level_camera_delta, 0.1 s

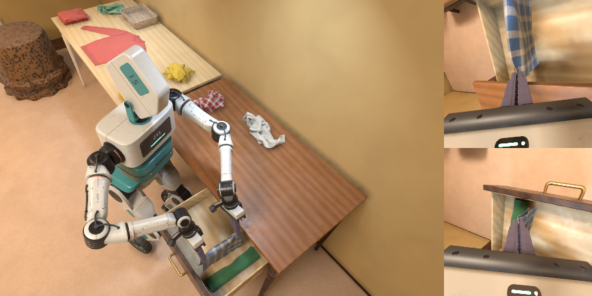R -44 1281 454, 29 93 -23, -55 36 75, 3. L 113 1281 570, 22 93 -30, -55 37 75, 3. Base. Camera 2118, 3 77 64, 100 -3 0

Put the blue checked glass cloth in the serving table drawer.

R500527499499500500502 L500527500500500500497 B500500500
